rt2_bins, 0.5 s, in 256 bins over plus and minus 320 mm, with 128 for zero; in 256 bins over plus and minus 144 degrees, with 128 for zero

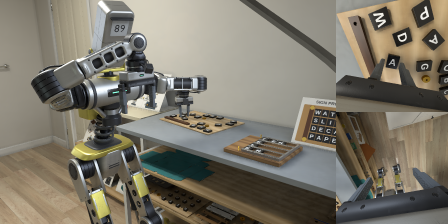R 386 -120 307, 0 0 -100, 0 -100 0, 110. L -102 651 39, 0 0 -100, 51 86 0, 40. Base. Camera 1125 -717 519, -69 68 -24, 71 70 -4

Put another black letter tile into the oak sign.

0 128 128 128 128 128 128 0 128 128 122 128 128 128 162 128 128 128
